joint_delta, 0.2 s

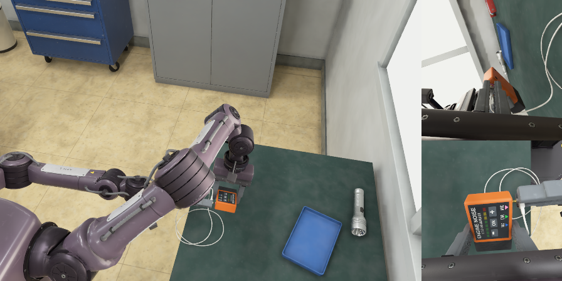R joints -30 137 2 83 -75 52 93, 411 -496 99, -24 10 -96, -5 99 12, 59. L joints 66 -17 -91 73 -4 -6 134, 363 -449 119, 7 -99 -12, 38 14 -92, 6. Torso joints 576. Camera -195 -558 1011, 66 12 -74, 20 -98 1

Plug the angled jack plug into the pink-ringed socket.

R504495503503496504511485 L498482500476500506497494
